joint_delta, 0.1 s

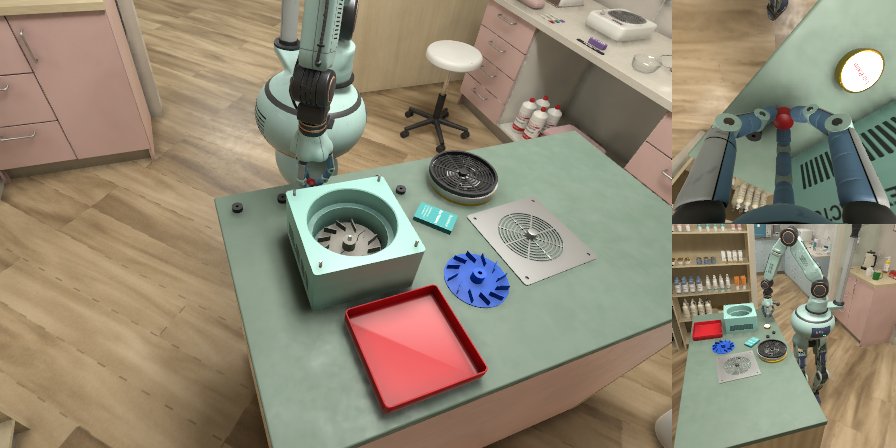R joints 116 31 131 11 20 -52, -171 -327 908, 0 0 -100, 26 -97 0, 18, tips 0 -17 147, 14 8 146, -15 8 146. Torso joints 318. Base. Camera -414 -1019 1560, 29 61 -74, 93 -35 7

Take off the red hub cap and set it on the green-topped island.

R497539499529460472485t500513494i488492493m513491492 B500500500
